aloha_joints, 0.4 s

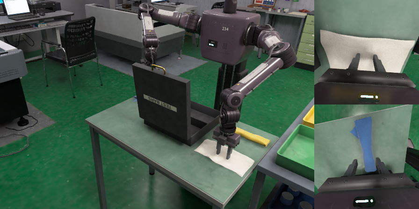R joints 113 58 -129 117 -67 2 60, 411 -270 111, 0 0 -100, -100 8 0, 56. L joints 92 40 -126 72 -57 12 125, 550 323 15, 0 0 -100, 0 100 0, 40. Torso joints 709. Base. Camera 1467 732 797, -65 -58 -48, -67 74 1
[1.608, 0.697, -2.201, 1.252, -0.992, 0.207, 2.175, 0.36, 1.976, 1.007, -2.260, 2.040, -1.171, 0.034, 1.045, 0.51, 0.709, 0.000, 0.000, 0.000]

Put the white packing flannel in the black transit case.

[1.599, 0.692, -2.201, 1.241, -0.986, 0.208, 2.173, 0.36, 1.937, 1.044, -2.238, 2.031, -1.180, 0.011, 0.940, 0.53, 0.710, 0.000, 0.000, 0.000]
